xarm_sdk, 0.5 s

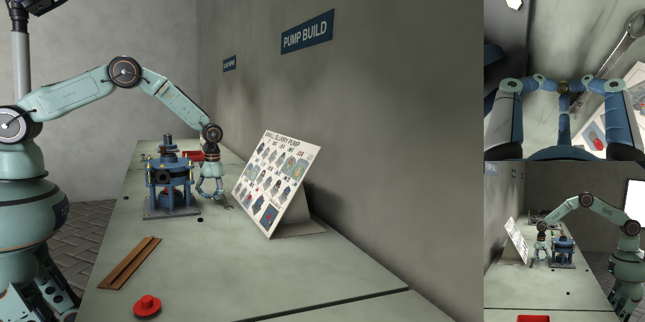R 610 -19 866, 1 0 -100, 98 -19 1, 19, tips 0 -19 132, 14 8 132, -15 8 133. Base. Camera 412 -1108 1258, 27 94 -22, 96 -27 1
arm.set_servo_cartesian([610.4, -19.3, 866.4, 179.5, -0.2, 79.2])
arm.set_gripper_position(114)
arm.move_thumb(0.0, -19.3, 132.3)
arm.move_index(14.3, 8.2, 132.3)
arm.move_middle(-14.5, 8.3, 132.6)
base.move(0.0, 0.0, 0.0)

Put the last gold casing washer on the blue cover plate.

arm.set_servo_cartesian([606.5, -17.0, 965.5, 179.6, -0.2, 79.1])
arm.set_gripper_position(25)
arm.move_thumb(0.0, -17.2, 131.3)
arm.move_index(10.3, 5.9, 130.2)
arm.move_middle(-10.3, 5.7, 130.2)
base.move(0.0, 0.2, 0.0)
